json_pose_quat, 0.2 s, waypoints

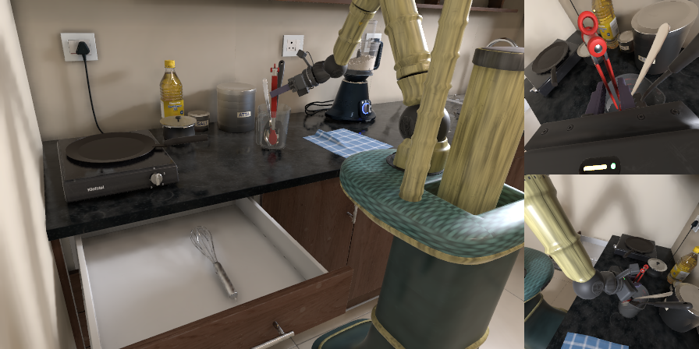R 590 109 331, 60 63 -48, 69 -72 -9, 23. Camera -505 775 620, 78 -45 -43, -48 -88 4
{"arm": {"position": [0.590, 0.109, 0.331], "rotation": [0.224, -0.808, -0.297, -0.456], "gripper": 0.023}}

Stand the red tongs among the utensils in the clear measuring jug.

{"arm": {"position": [0.589, 0.111, 0.331], "rotation": [0.225, -0.809, -0.297, -0.455], "gripper": 0.032}}
